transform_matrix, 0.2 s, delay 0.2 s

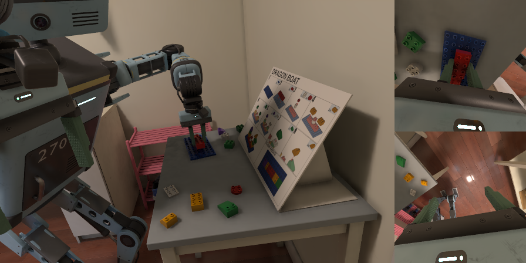R 443 -303 282, 0 0 -100, 0 -100 0, 110. L 404 290 43, -1 1 -100, -87 -49 0, 30. Base. Camera 709 -466 423, -35 86 -39, 94 31 -15
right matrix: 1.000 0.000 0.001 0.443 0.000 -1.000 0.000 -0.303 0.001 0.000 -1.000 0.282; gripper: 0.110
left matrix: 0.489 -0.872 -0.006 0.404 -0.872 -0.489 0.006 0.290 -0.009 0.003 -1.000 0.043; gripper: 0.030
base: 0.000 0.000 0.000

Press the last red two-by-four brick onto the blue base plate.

left matrix: 0.492 -0.871 -0.006 0.404 -0.871 -0.492 0.007 0.290 -0.009 0.002 -1.000 0.039; gripper: 0.016
